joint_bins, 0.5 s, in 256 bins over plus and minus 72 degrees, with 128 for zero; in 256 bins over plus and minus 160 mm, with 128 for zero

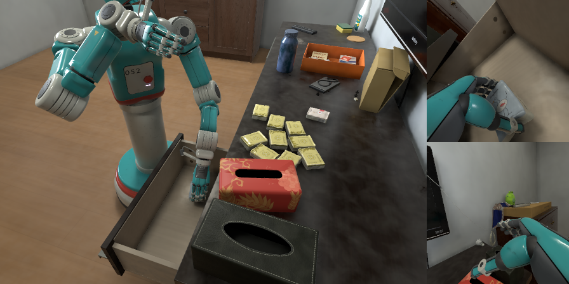R joints 97 18 -47 127 22 -89 113, 419 40 851, 49 80 -35, 86 -38 33, 63, tips 10 -8 81, 14 69 82, 3 70 83, -8 70 80, -19 69 68. L joints 35 18 -35 81 34 -48 -2, 404 49 386, -8 -14 -99, -86 50 0, 62, tips 10 6 82, 14 -66 83, 3 -66 83, -9 -63 80, -19 -61 71. Torso joints 18. Camera 882 -124 1022, -68 34 -65, 45 89 0

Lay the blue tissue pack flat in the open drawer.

128 128 128 128 128 128 128 255 128 128 128 128 128 128 128 128 128 128 128 128 128 128 128 131 122 125 104 135 145 115 255 128 134 126 128 123 125 128 123 126 128 121 127 128 123 125 128
